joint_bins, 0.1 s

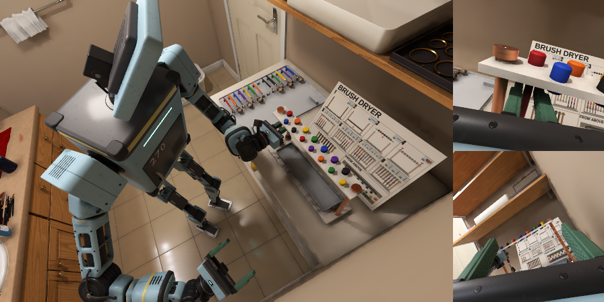R joints 29 49 -28 95 7 46 -111, 506 -249 222, 51 73 45, 86 -41 -31, 99. L joints 37 10 -36 110 -73 -99 -118, 498 285 214, 54 84 0, 84 -54 1, 18. Torso joints 475. Base. Camera 632 -272 906, -38 42 -82, 89 41 -20

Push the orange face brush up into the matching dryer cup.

128 128 128 128 128 128 128 231 123 119 128 129 118 130 125 41 128 128 128 128
